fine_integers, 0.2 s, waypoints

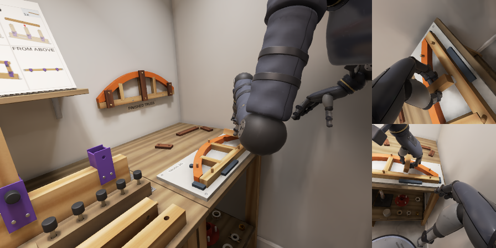R 268 37 131, -16 34 -93, 86 51 4, 96, tips 15 -12 123, 21 106 124, 4 106 125, -13 107 122, -28 104 102. L 352 283 66, -3 38 -92, -79 55 26, 16, tips 15 -31 124, 24 -62 125, 6 -62 125, -10 -43 56, -22 -42 51. Camera -374 466 327, 96 4 -28, 2 -100 -7
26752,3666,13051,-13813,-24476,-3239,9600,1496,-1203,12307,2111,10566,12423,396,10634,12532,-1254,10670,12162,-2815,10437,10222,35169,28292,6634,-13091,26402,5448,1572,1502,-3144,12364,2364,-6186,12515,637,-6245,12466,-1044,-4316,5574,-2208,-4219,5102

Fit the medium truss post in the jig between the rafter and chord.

26756,3661,13050,-13811,-24477,-3239,9600,1492,-1200,12307,2112,10562,12425,393,10631,12533,-1256,10666,12164,-2816,10434,10224,35112,28500,6627,-13087,26403,5450,128,1589,-4160,12050,2293,-5647,12343,612,-5762,12279,-1065,-4348,5544,-2141,-4133,5069
